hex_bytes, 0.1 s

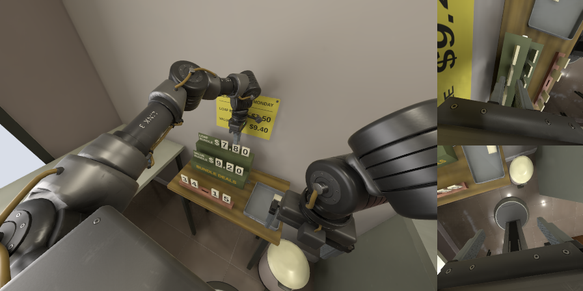R 173 373 119, 0 100 0, 87 0 -50, 110. L 91 454 573, 0 100 0, -46 0 -89, 22. Base. Camera 685, 0 65 76, 100 0 0

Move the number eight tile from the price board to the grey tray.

8008008008008008000007FC804872800800800CC0800800800
